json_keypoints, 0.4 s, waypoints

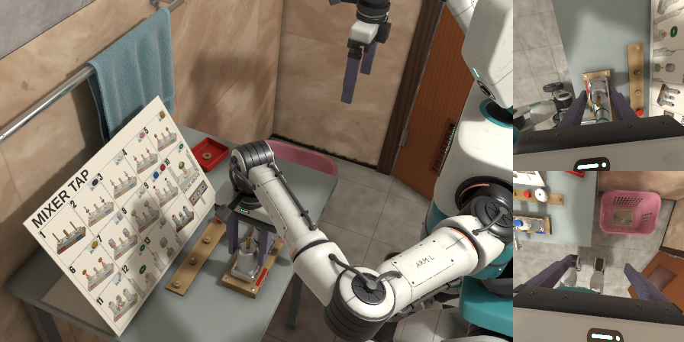R 389 -86 269, 0 0 -100, 0 -100 0, 128. L 444 353 87, 0 0 -100, 100 4 0, 56. Camera 167 950 942, 30 -66 -69, -89 -45 4
{"right": {"points": [389.0, -86.2, 389.0, 389.0, -12.2, 269.0, 389.0, -160.2, 269.0]}, "left": {"points": [443.9, 353.3, 206.9, 481.7, 354.8, 86.9, 406.0, 352.1, 87.0]}}

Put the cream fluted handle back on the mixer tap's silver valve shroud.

{"right": {"points": [389.1, -86.1, 388.9, 389.1, -12.1, 268.8, 389.1, -160.1, 268.9]}, "left": {"points": [444.1, 353.1, 218.8, 481.9, 354.8, 98.8, 406.0, 352.1, 98.9]}}
